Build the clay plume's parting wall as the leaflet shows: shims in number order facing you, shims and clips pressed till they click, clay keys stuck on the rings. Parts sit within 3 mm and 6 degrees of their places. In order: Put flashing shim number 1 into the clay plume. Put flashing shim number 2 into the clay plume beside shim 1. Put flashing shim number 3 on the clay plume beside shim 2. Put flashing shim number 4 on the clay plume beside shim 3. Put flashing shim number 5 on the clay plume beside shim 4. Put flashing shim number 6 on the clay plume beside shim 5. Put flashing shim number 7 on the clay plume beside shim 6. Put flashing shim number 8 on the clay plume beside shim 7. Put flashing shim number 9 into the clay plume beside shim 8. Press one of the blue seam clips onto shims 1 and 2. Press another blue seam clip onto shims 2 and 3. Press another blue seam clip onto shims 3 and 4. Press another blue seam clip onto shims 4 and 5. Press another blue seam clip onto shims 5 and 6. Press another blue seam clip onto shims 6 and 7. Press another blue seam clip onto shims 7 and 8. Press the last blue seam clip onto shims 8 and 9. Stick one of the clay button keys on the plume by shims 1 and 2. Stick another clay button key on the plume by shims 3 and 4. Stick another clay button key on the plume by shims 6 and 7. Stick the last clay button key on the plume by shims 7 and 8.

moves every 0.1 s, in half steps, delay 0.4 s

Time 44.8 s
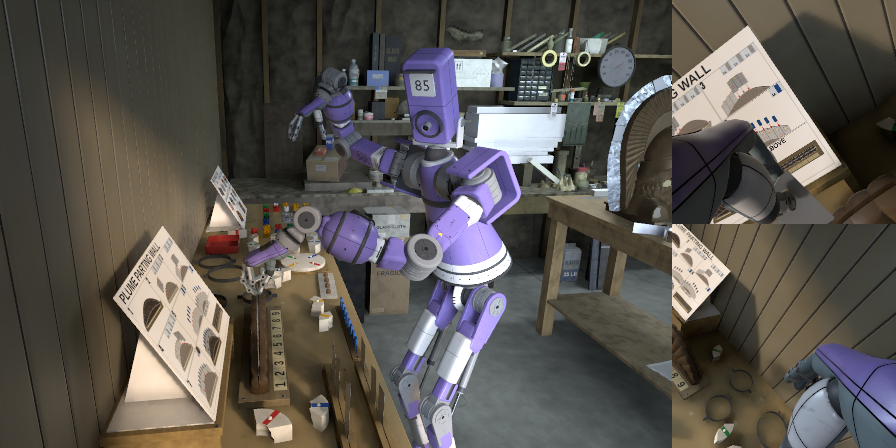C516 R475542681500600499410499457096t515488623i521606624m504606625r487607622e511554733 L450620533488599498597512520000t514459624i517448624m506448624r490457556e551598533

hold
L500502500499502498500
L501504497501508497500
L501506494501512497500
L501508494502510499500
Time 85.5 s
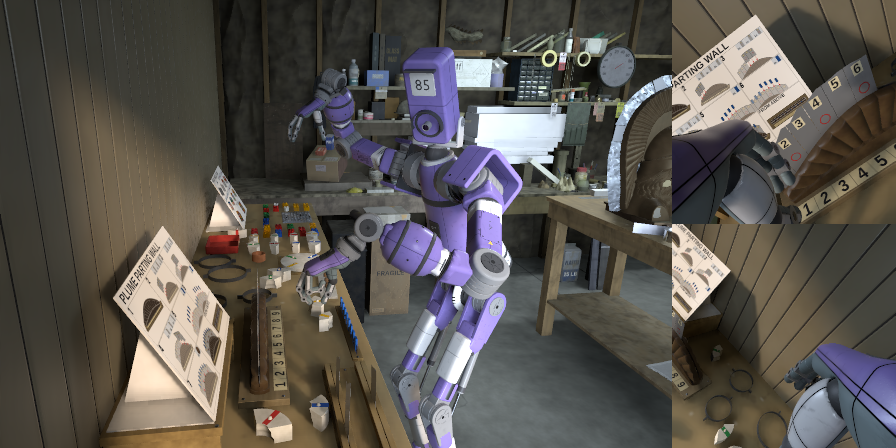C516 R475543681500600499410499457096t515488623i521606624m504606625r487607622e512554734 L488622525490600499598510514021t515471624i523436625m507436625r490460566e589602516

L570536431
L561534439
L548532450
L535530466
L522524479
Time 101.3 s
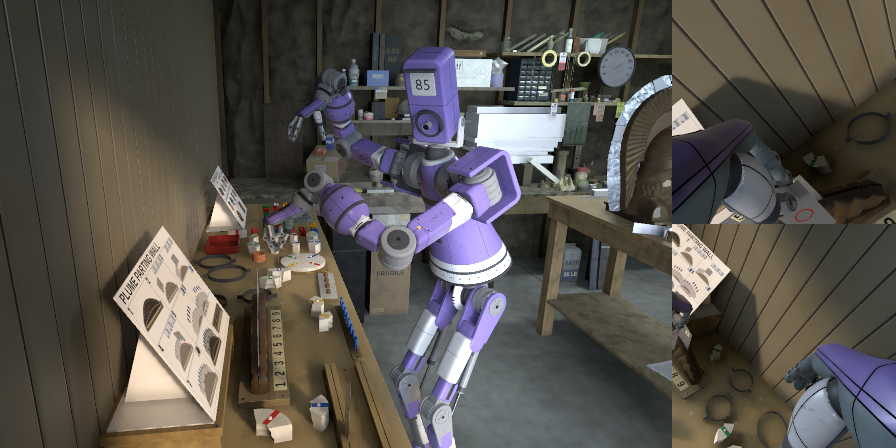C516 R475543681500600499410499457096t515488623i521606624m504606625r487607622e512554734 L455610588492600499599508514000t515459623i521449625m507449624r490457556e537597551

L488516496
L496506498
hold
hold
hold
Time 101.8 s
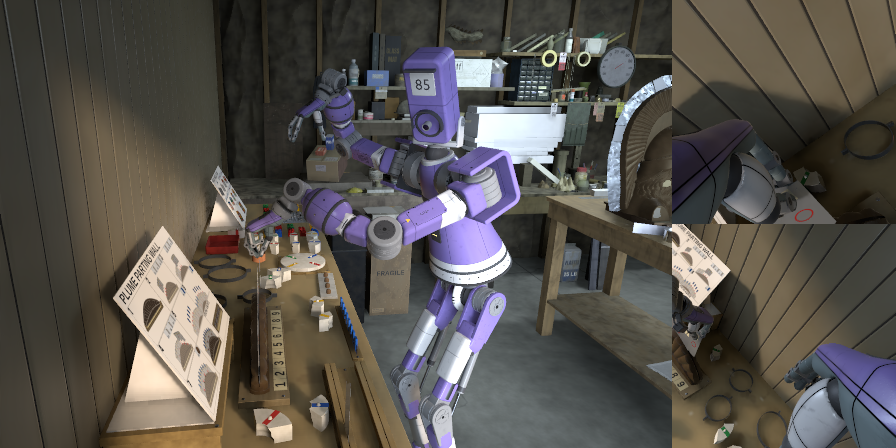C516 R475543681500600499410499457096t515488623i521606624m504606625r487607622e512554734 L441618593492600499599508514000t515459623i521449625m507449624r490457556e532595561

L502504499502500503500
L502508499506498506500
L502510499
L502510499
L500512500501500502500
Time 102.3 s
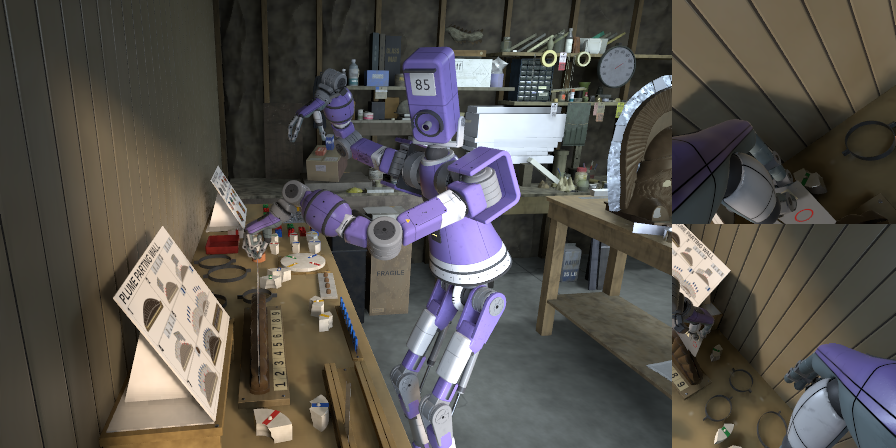C516 R475543681500600499410499457096t515488623i521606624m504606625r487607622e512554734 L441619593491600499599509514000t515459623i521449625m507449624r490457556e532595561

L500512500
L500510500
L500510500
L500510500t503478490m499509496
L500510500
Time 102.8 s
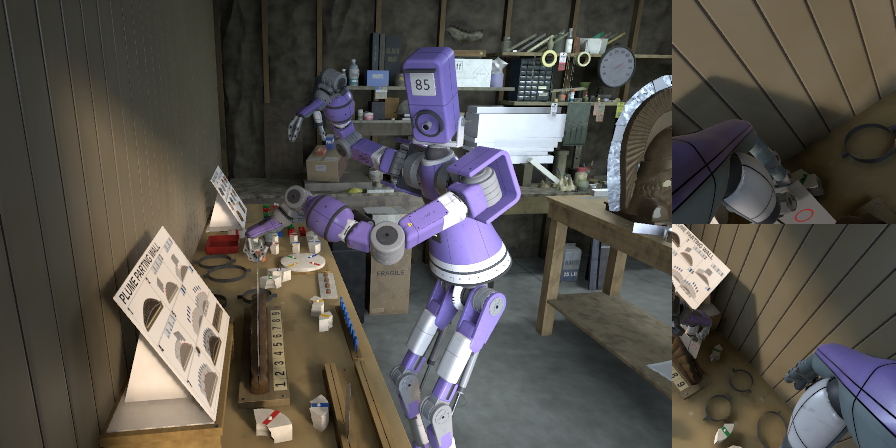C516 R475543681500600499410499457096t515488623i521606624m504606625r487607622e512554734 L441622593489599502598511515000t515459623i521449625m507449624r490457556e534598560

L500510500
L500510500
L499510498
L501512497
L502512499
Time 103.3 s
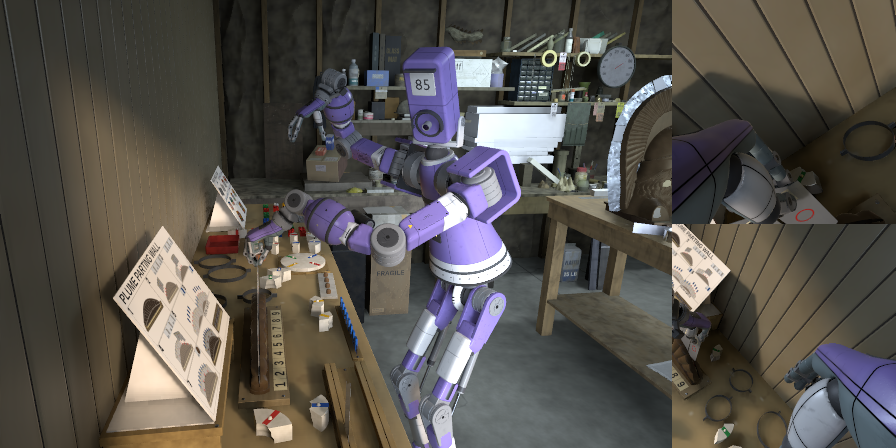C516 R475543681500600499410499457096t515488623i521606624m504606625r487607622e512554734 L441625593489599502598511515000t514459623i521449625m507449625r490457556e534600560

L500510500
L500508500
L500510500
L499510498
L499510498
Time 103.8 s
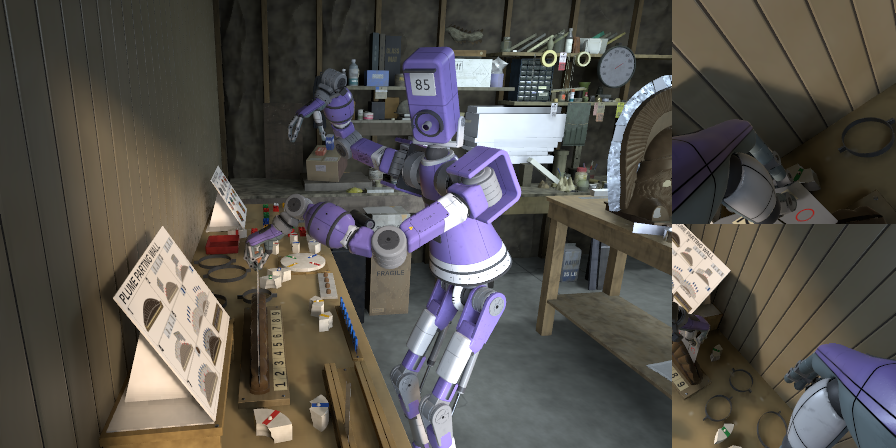C516 R475543681500600499410499457096t515488623i521606624m504606625r487607622e512554734 L441628592489599502598511515000t514459623i521449625m507449625r490457556e535601560

hold
hold
hold
L501504502t504472486i498516492m498513492
L500508500t504470485i497517492m498514492
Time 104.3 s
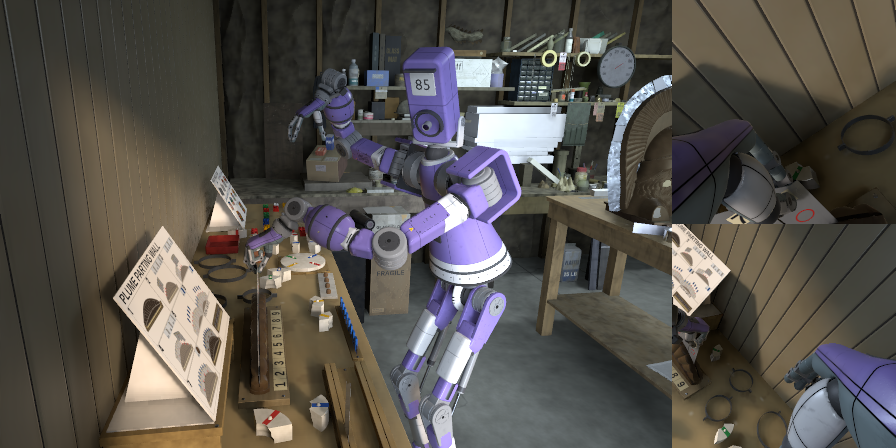C516 R475543681500600499410499457096t515488623i521606624m504606625r487607622e512554734 L441630592489599502598511515000t514459623i521449625m507449625r490457556e536602560

L500510500t504469484i497518491
L500512500i496516492
L502516499t504469484i495513494m499513493
L502520499
L501524497
L501528497i497519491m500512494
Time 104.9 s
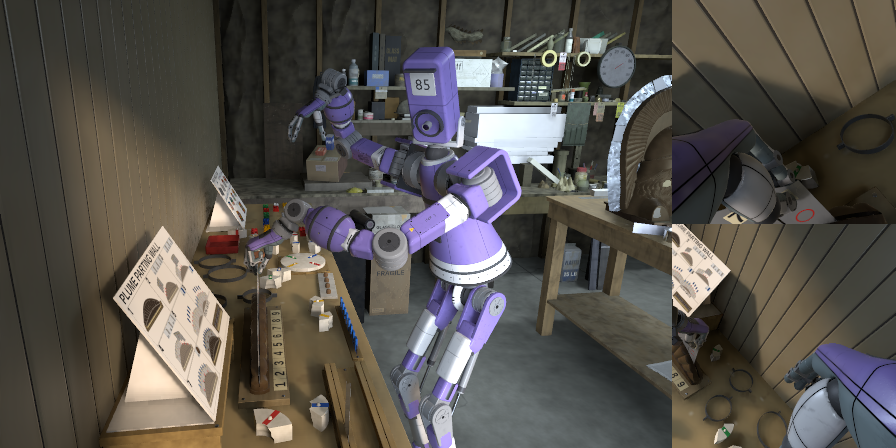C516 R475543681500600499410499457096t515488623i521606624m504606625r487607622e512554734 L441631592488599502598511515000t515459623i525450625m506449624r490457556e536603561

L502532496i498518491m500515491
L502536496500500496500
L500540496
L501544497t505469484i494516492
L499502498501500497500
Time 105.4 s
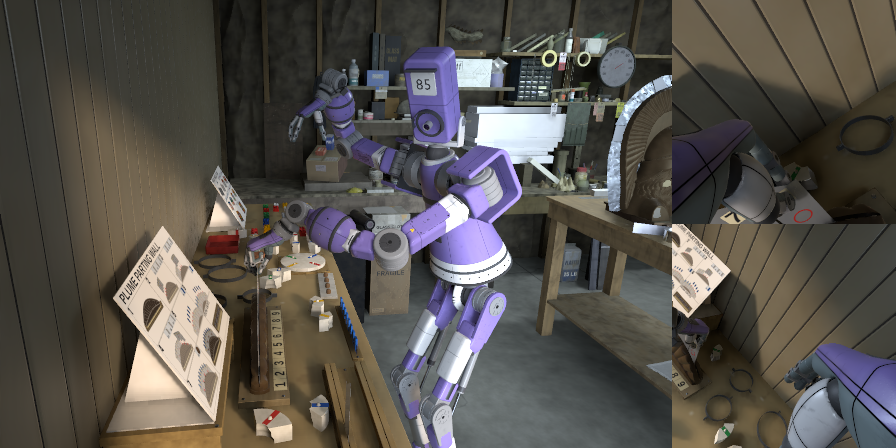C516 R475543681500600499410499457096t515488623i521606624m504606625r487607622e512554734 L441631593487599502598513515000t514458623i521449625m505449625r490457556e536603561

R492502498
hold
hold
hold
hold
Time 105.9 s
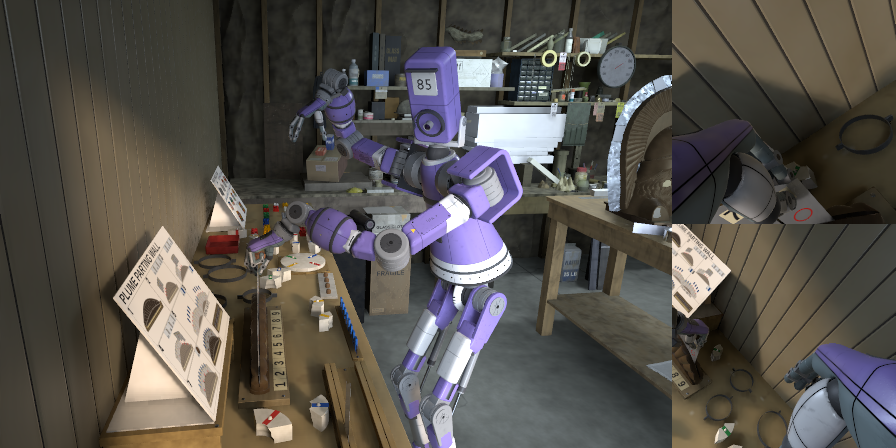C516 R475543681500600499410499457096t515488623i521606624m504606625r487607622e512554734 L441632593488599502598512515000t515458623i523449625m506449624r490457556e536604561

L499502498499498498500t502483493i498509496m499508496
Lt501500500i500499500m500501500
L500500500t500501500m500499500
L500496500t500501500i500499500m501498500
L500476500t500501500i500498500
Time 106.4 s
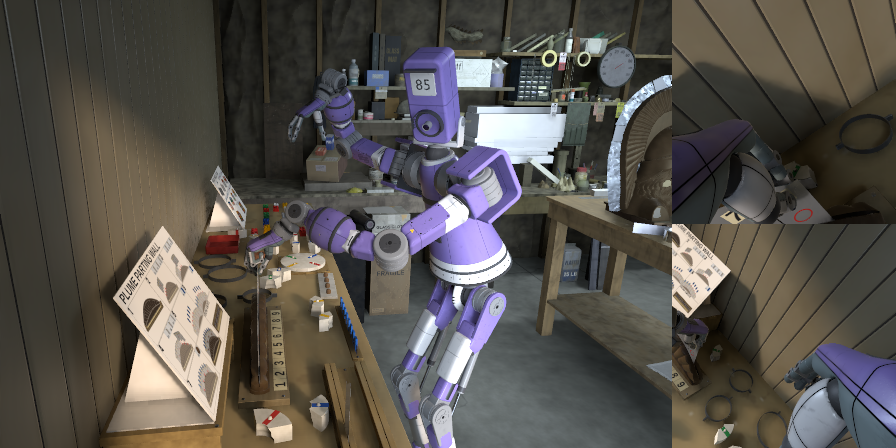C516 R475543681500600499410499457096t515488623i521606624m504606625r487607622e512554734 L441632592488599502598512515000t515459623i523449625m506449624r490457556e536604561

L500452500t500502500i500498500m500498500
L503428493t501509500i500490500m500491500r500501504
L507414486499500498500t501510500i500490500m500490500r500502506
L515412469t501507500i501492500m500492500r500503507
L525420450r500501505e503464457
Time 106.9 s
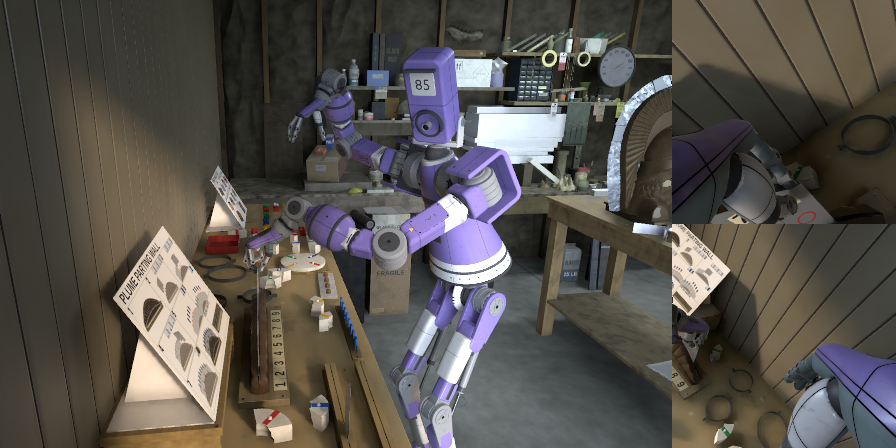C516 R475543681500600499410499457096t515488623i521606624m504606625r487607622e512554734 L441628592488599502598511515001t514462624i523446626m506446625r490457556e536603561

L535442429r500500504
L543468415501500497500
L547494407t500500501
L547510407499502498500
L547520407
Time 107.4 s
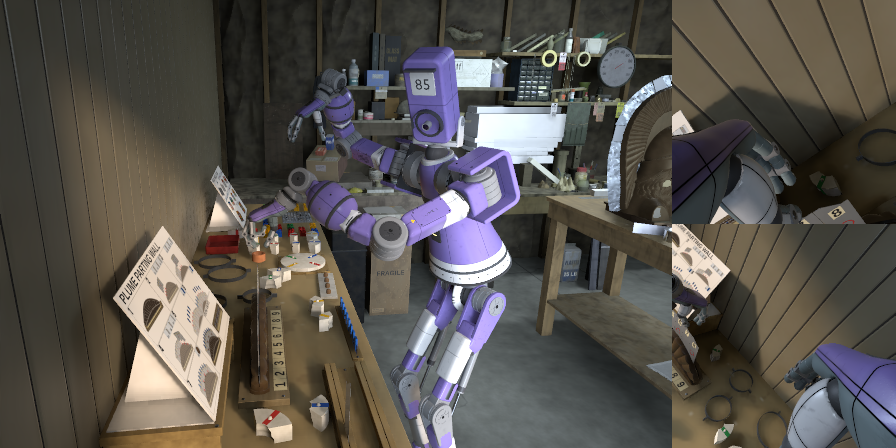C516 R475543681500600499410499457096t515488623i521606624m504606625r487607622e512554734 L446606583488599501598511515020t515471624i524436626m506436625r490460564e534593554

L547524407499500498500
L546524409
L546524409
L547524407
L546524409e565502458
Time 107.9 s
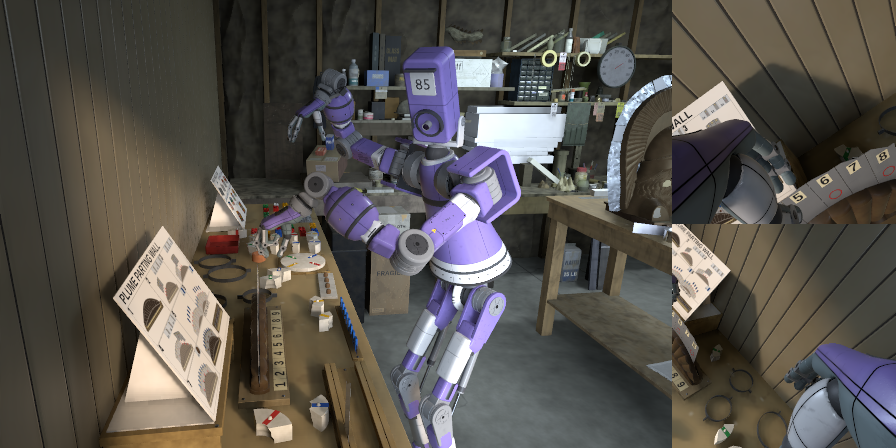C516 R475543681500600499410499457096t515488623i521606624m504606625r487607622e512554734 L459606558490599501598510515021t515471625i524435626m506436625r490459566e546597538

L546524409499500498500
L547524410
L547526410
L546524409
L546524406499498498500
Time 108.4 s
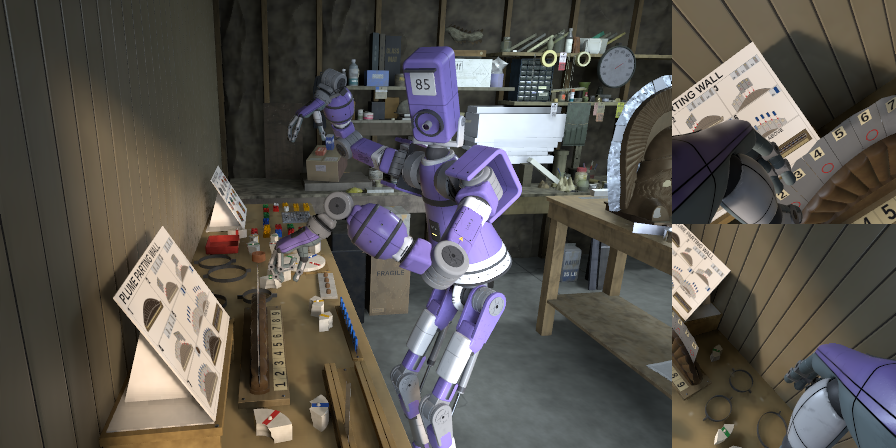C516 R475543681500600499410499457096t515488623i521606624m504606625r487607622e512554734 L471612532490599500598510515021t515471625i524435626m506436625r490459566e564600525

L546524409
L545524411
L547522407
L547524407499500498500
L547524407
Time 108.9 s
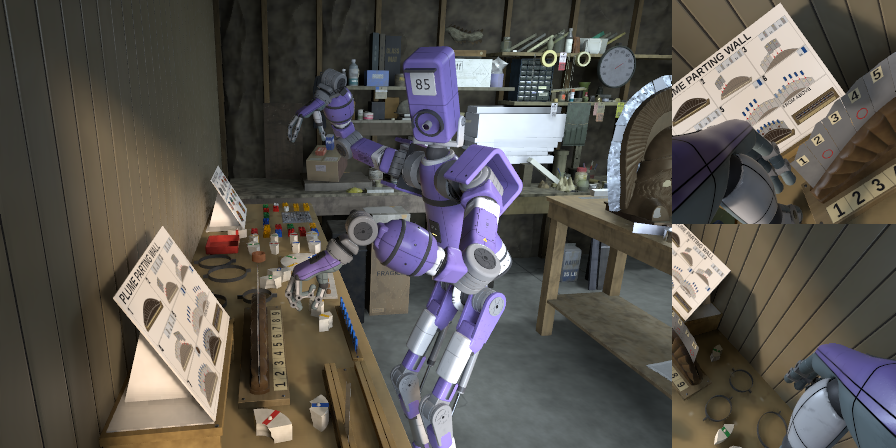C516 R475543681500600499410499457096t515488623i521606624m504606625r487607622e512554734 L484619507491600499598509515021t515471625i524435626m506436625r490459566e580599517

L547526410
L544526414
L540528422
L531526437
L521524458
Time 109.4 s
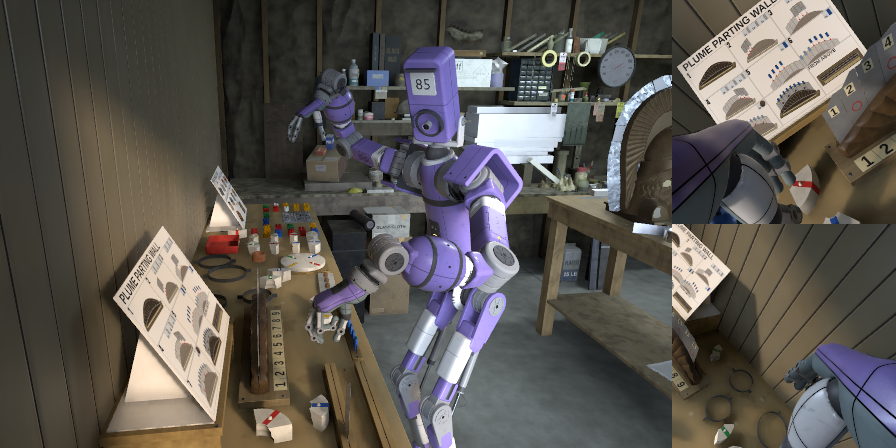C516 R475543681500600499410499457096t515488623i521606624m504606625r487607622e512554734 L497626482492600499599508515021t515471625i524435626m506436625r490459566e589597514

L513520472
L507512486
hold
hold
L500500500499500498500
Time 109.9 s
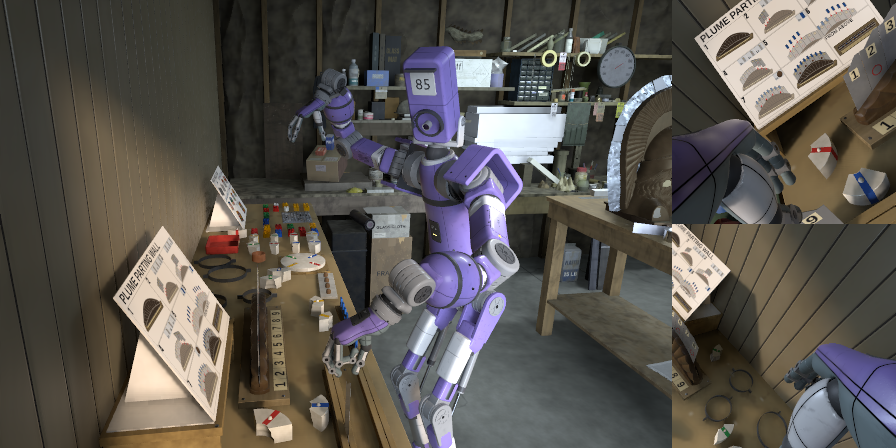C516 R475543681500600499410499457096t515488623i521606624m504606625r487607622e512554734 L506633464492600499599508515021t515471625i524435626m506436625r490459566e589595513

hold
L499504503t500496500i500504500m500502501
L501518509t500494500i500506500m500504501
L501536513t500494500i500506500m500505500
L500544512498500501500t500494500i500506500m500506500
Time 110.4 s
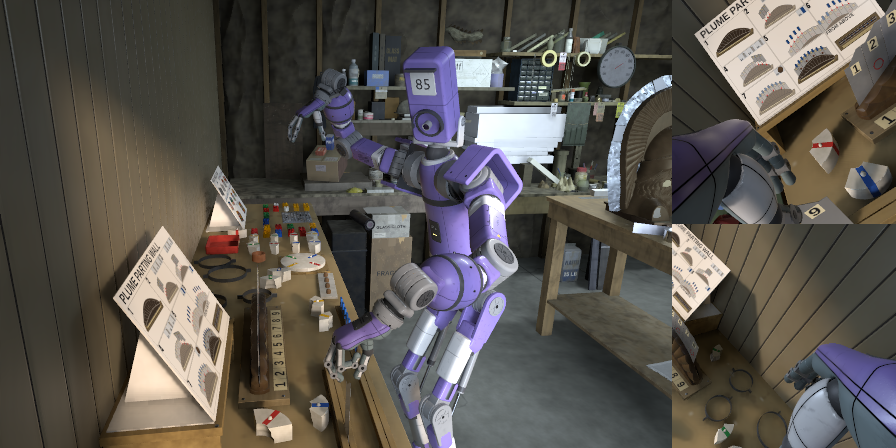C516 R475543681500600499410499457096t515488623i521606624m504606625r487607622e512554734 L506634463492600499599508515021t515471625i524435626m506436625r490459566e588595514

L499542506t500494500i500506500m500506500
L498534501t499494500i500506500m500506500
L500526500t499494499i500505499m500506499
Lt500493498i499505499
L501506502t502485494i498508497m500507497r500500498
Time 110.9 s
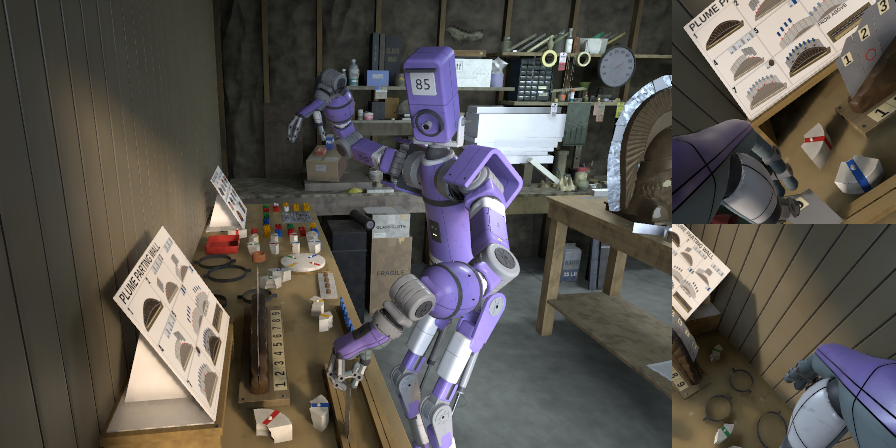C516 R475543681500600499410499457096t515488623i521606624m504606625r487607622e512554734 L506642465492600498599508515006t516464625i524443626m506442626r490459566e590598515

Lt503476489i497512495m499510494r500500497
L500502500t504475488i496513494m499511493r500500497
R500500500 Lt504475488i496514494m499512493r500500497
L500500500r500500497
L500486500r500500497
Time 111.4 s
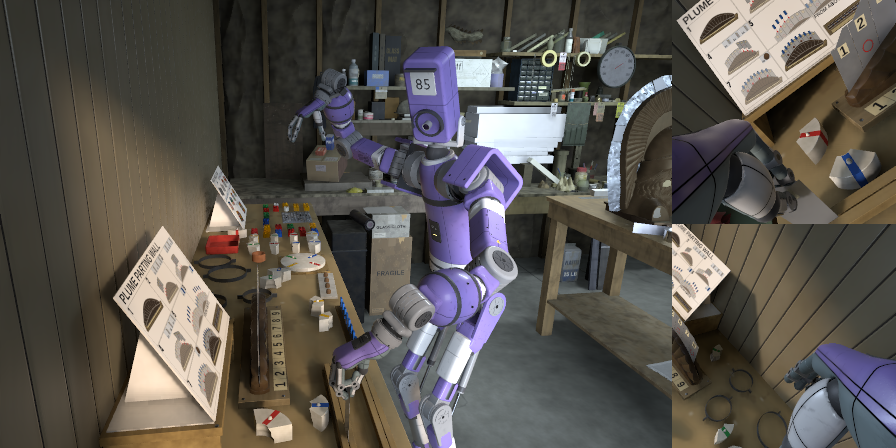C516 R475543681500600499410499457096t515488623i521606624m504606625r487607622e512554734 L506646466492600498599508515000t515459624i524448626m507447626r490459564e589600516

L499472503r500499497
L494462516
L486460538r500499498
L476462563e523496495
L470466579r500499498
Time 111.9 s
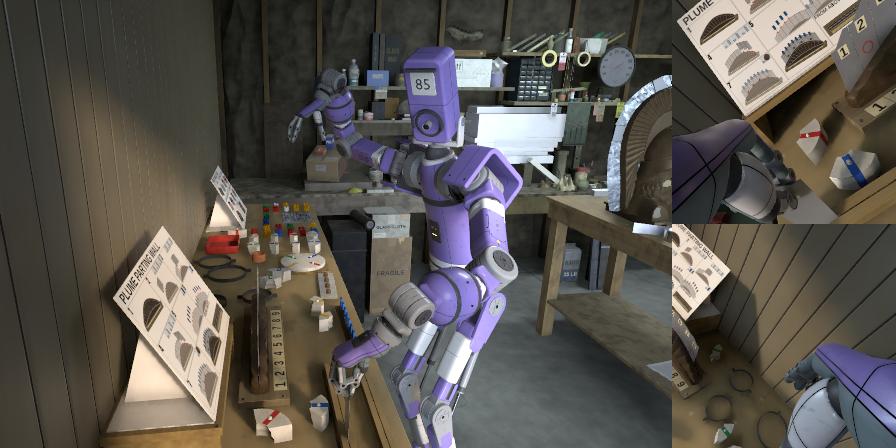C516 R475543681500600499410499457096t515488623i521606624m504606625r487607622e512554734 L506644466492600498599508515000t516458624i525448626m509448625r490459560e590600516

L466470591
L465472597
L463474598
L463472598
L462472599
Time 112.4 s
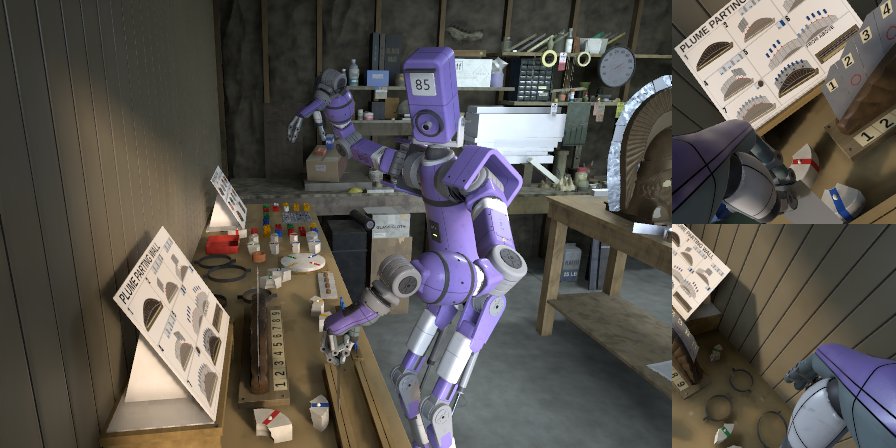C516 R475543681500600499410499457096t515488623i521606624m504606625r487607622e512554734 L501634481492600497599508515000t516458624i525449626m509448625r490458556e594599514

L462474596
L465472597503502501500
L464470599
L463474598t504475488i495513494
L464474595
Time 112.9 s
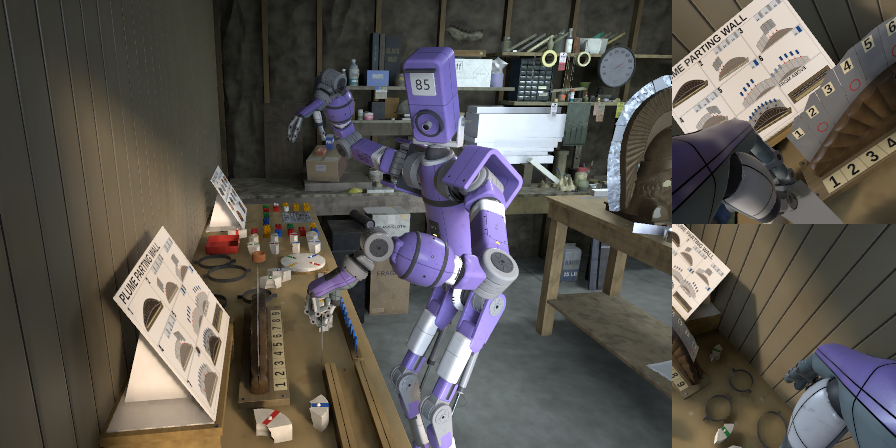C516 R475543681500600499410499457096t515488623i521606624m504606625r487607622e512554734 L491626508492600497599508515000t516458624i525449626m509448625r490457556e590602516

L464472595
L463472600
L465474597
L465474597
L463472598
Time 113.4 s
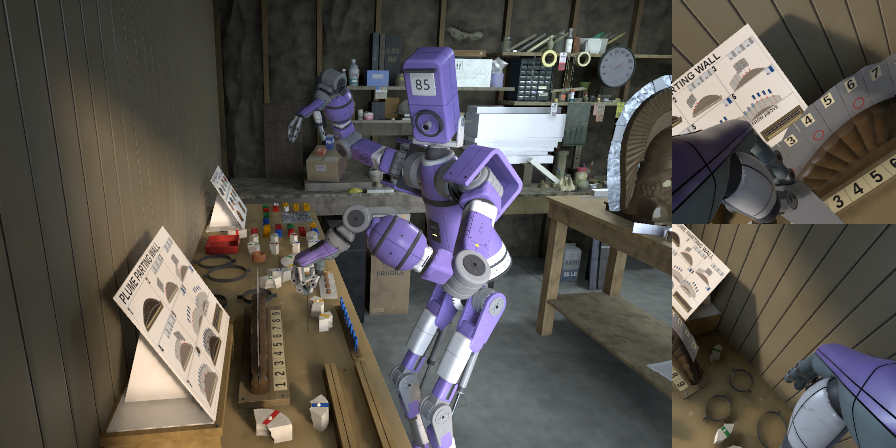C516 R475543681500600499410499457096t515488623i521606624m504606625r487607622e512554734 L481619535492600499599509515000t516458624i525449626m509448625r490457556e577604521

L463472598
L464474595
L464474595498500501500t505475488m496513493e435476554
L463474598e436460549
L460478597500500500500e441444538
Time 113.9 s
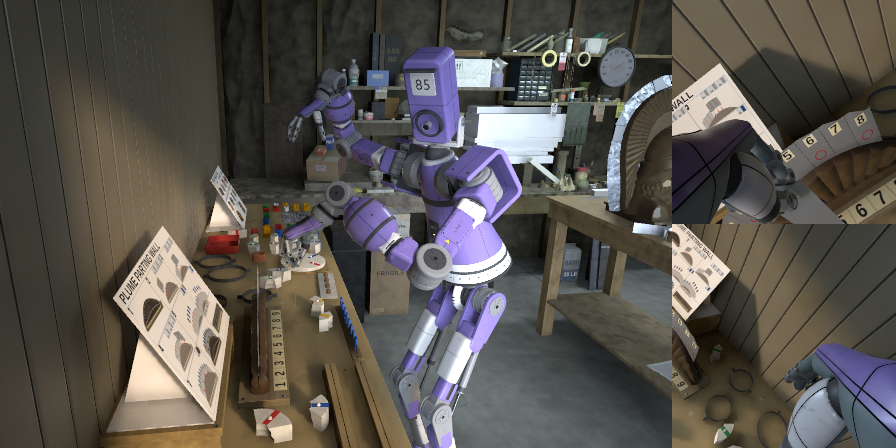C516 R475543681500600499410499457096t515488623i521606624m504606625r487607622e512554734 L471611562492600499599508515000t516458624i525449626m509448625r490457556e557604533

L454488594e444444546
L447500584e451464560
L440524572e461486568
L433544558e470488560
L437554536e480480539
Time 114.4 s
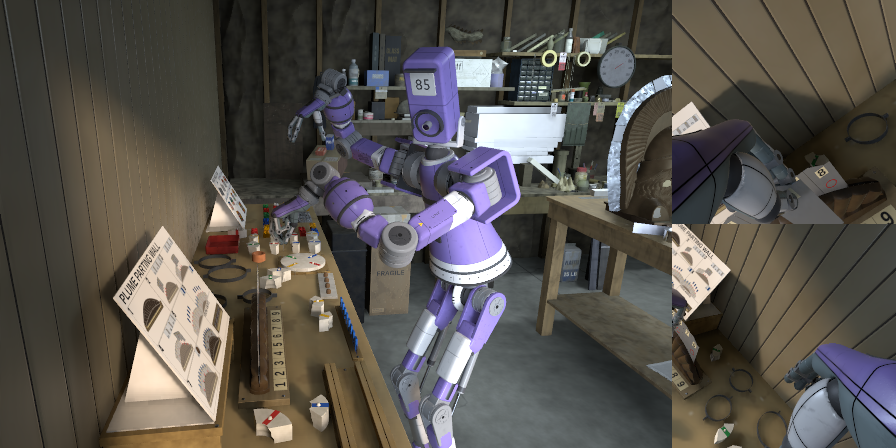C516 R475543681500600499410499457096t515488623i521606624m504606625r487607622e512554734 L460605589492600498599508515000t516458624i525449626m509448625r490457556e539595546

L449556514e487478520
L464546500e493482507
L475536495e494488502
L486518497e497494499
L496506498
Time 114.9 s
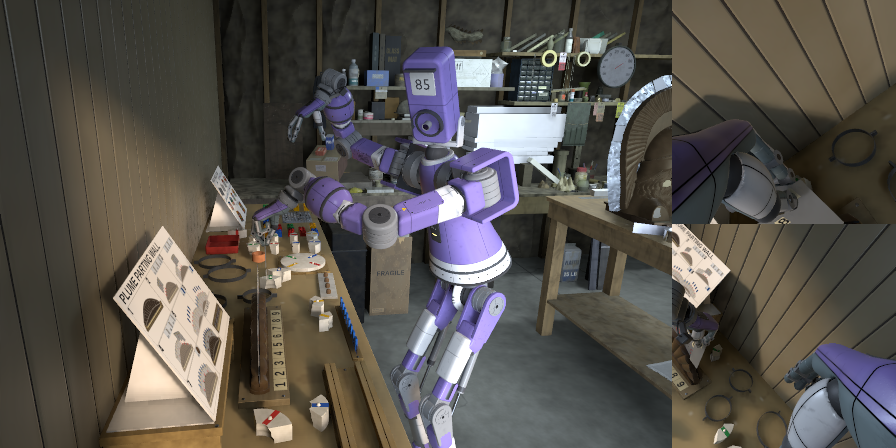C516 R475543681500600499410499457096t515488623i521606624m504606625r487607622e512554734 L444614605493600498599508514000t516458624i525449626m509448625r490457556e529587562

hold
hold
Lt506474489i496512495
L501504497501496502500
L502506496501492502500e500496496
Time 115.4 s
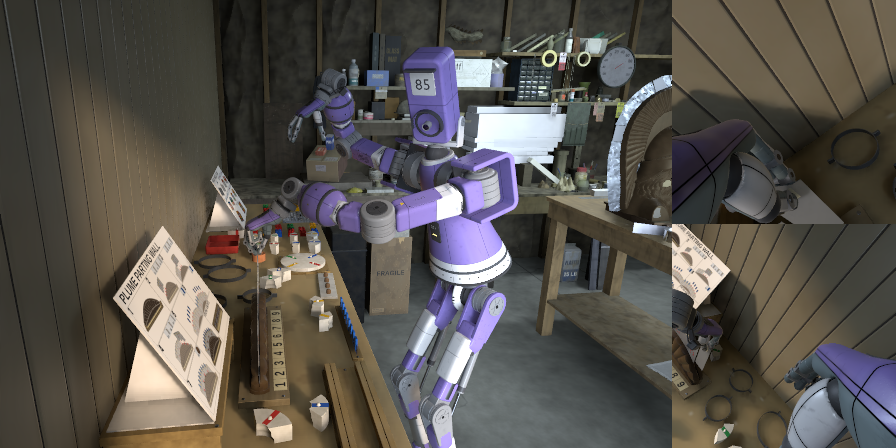C516 R475543681500600499410499457096t515488623i521606624m504606625r487607622e512554734 L439620605492600498599508514000t516458624i525449626m509448625r490457556e527584563

L502510496e498490494
L501510497500498500500e500492496
L499512498502498499500e501494497
L499510498e500494496
L500510500e500494496
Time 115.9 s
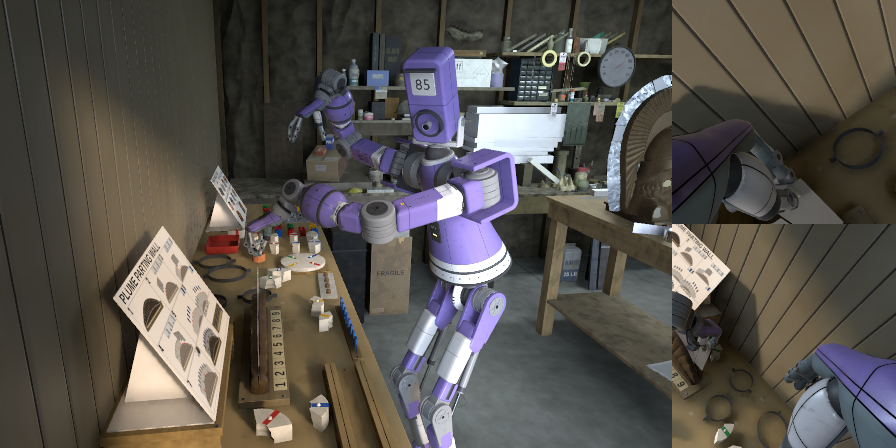C516 R475543681500600499410499457096t515488623i521606624m504606625r487607622e512554734 L440621604491600499598509518000t517458625i525448626m509448625r490457556e528584563

L500512500e501494497
L500510500t505475488m496514492e501492497
L502512499e501494497
L502510499e501494497
L500510500t506475488m498513493e499494498
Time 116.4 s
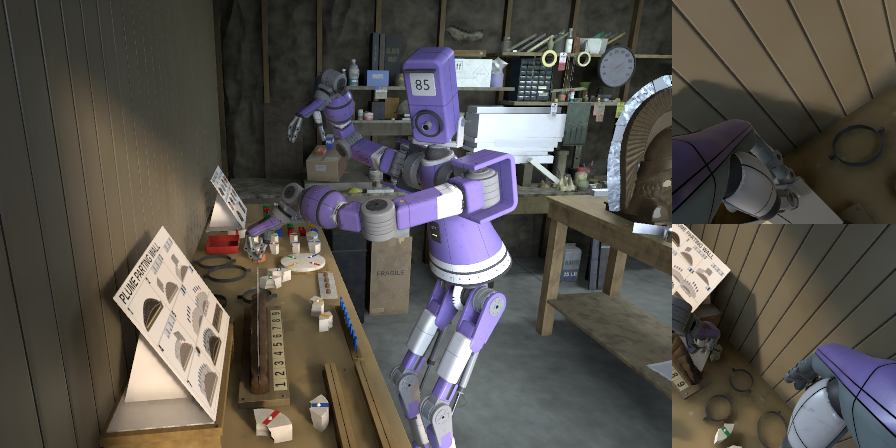C516 R475543681500600499410499457096t515488623i521606624m504606625r487607622e512554734 L440624604491600499598509519000t517458625i525448626m509448625r490457556e527582562

L499512498
L499512498
L501514497
L502518499
L500514500
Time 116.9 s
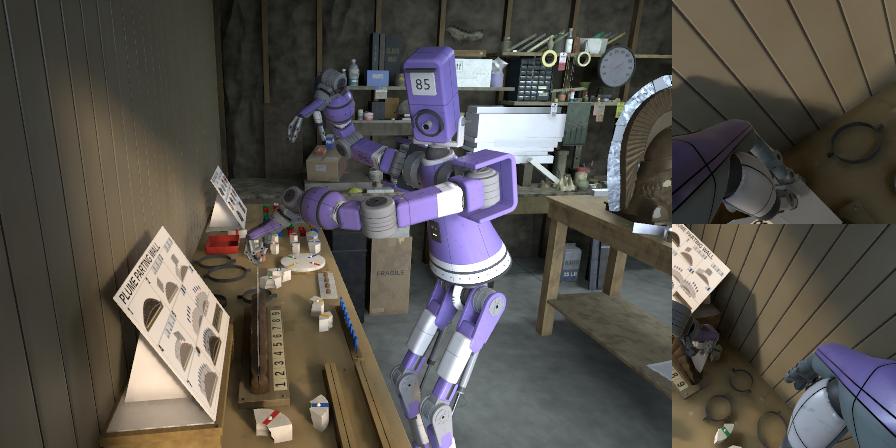C516 R475543681500600499410499457096t515488623i521606624m504606625r487607622e512554734 L440627604491600499598509518000t516458624i525448626m507447625r490457556e527580561

L500510500
L500512500
L500512500
L500512500
L500512500
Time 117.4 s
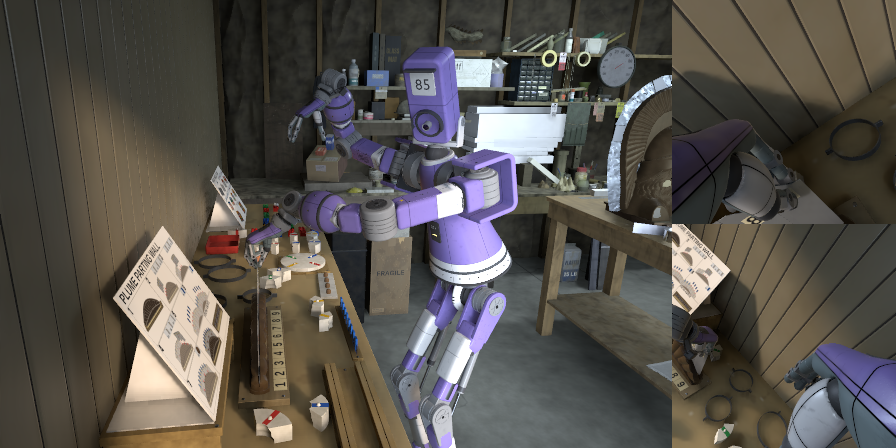C516 R475543681500600499410499457096t515488623i521606624m504606625r487607622e512554734 L440630604491600499598509519000t516458624i525448626m507447625r490457556e528582561

L500512500
L499510498
L501510497
L502512499
L500512500
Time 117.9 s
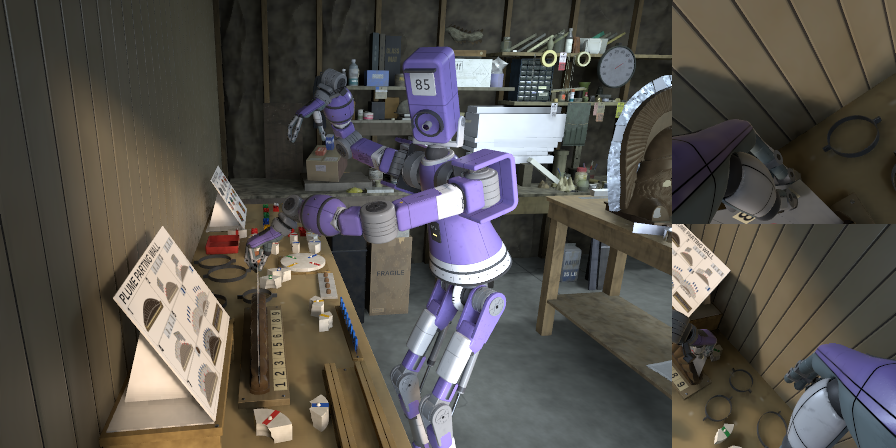C516 R475543681500600499410499457096t515488623i521606624m504606625r487607622e512554734 L440633604492600499598508518000t516458624i525448626m507447625r490457556e528584562

L499512498
L499512498
L502516499
L501520497
L501524497
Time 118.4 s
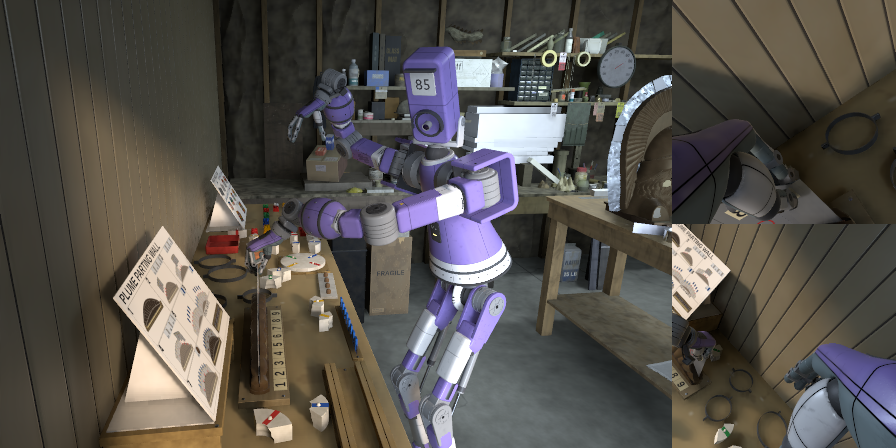C516 R475543681500600499410499457096t515488623i521606624m504606625r487607622e512554734 L440636604491600499598509518000t516458624i525448626m507447625r490457556e528585562

L501528497t502475488i496514494m499512493
L501532497
L501536497
R494502499 L497502499500500500500
L499502498499500498500
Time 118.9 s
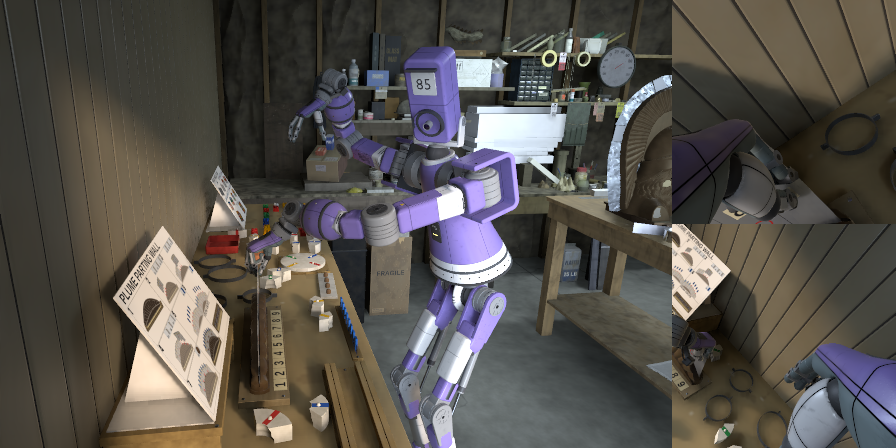C516 R475543681500600499410499457096t515488623i521606624m504606625r487607622e512554734 L440637604490600499598510518000t516458624i525448626m507447625r490457556e528586562

hold
Li494512495m496510495
hold
hold
L500504496t504476489m500512494
